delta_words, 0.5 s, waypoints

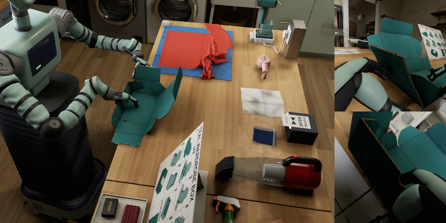R -171 1063 1203, 24 97 2, 96 -24 12, 71, tips 13 0 105, 18 82 105, 2 85 104. L -117 1015 1382, -20 54 -82, -89 24 38, 69, tips 13 1 105, 17 -82 105, 3 -80 105. Base. Camera 1966, 1 67 74, 100 -2 0

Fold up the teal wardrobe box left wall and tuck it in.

R left 1 down 6 tipleft 2 close 26t500507501i500492500m501491501 L right 33 up 13 near 27 tipaway 6 cw 2 tipleft 21 open 2t500500500i502500500m500500500 B500500500
